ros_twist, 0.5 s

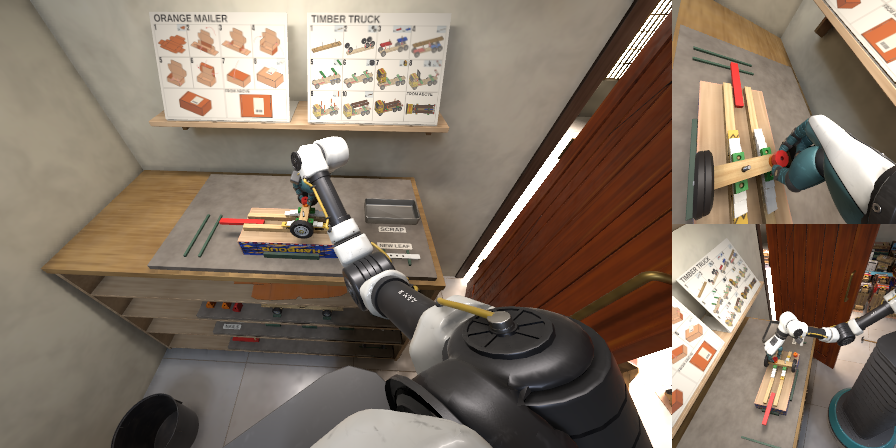R 614 -284 186, 0 -1 -100, 97 25 0, 9, tips 15 30 124, 16 63 125, 6 44 65, -9 40 58, -21 40 53. Base. Head -33 46. Camera 60 -47 689, 59 -37 -72, -54 -84 0

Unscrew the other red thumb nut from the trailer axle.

twist: {linear: {x: 0.000, y: 0.002, z: 0.002}, angular: {x: 0.00, y: -0.01, z: 1.52}}
gripper: {position: 0.000}
thumb: {thumb_x: 0.000, thumb_y: 0.000, thumb_z: 0.000}
index: {index_x: 0.000, index_y: 0.000, index_z: 0.000}
middle: {middle_x: 0.000, middle_y: 0.001, middle_z: -0.002}
ring: {ring_x: 0.000, ring_y: 0.002, ring_z: -0.002}
little: {little_x: -0.001, little_y: 0.002, little_z: -0.002}
cmd_vel: {linear: {x: 0.000, y: 0.000}, angular: {z: 0.000}}
head: {pan: 0.00, tilt: 0.00}
